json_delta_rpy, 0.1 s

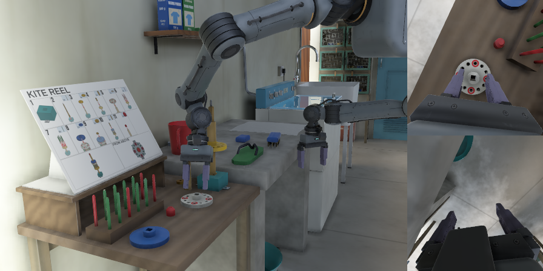R 389 52 704, 0 0 -100, 0 -100 0, 94. L 171 614 757, -30 17 -94, 49 87 0, 50. Base. Camera -897 925 1147, 93 -30 -21, -31 -95 -3

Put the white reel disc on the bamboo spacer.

{"left": {"position": {"x": -0.8, "y": -0.5, "z": -6.2}}}
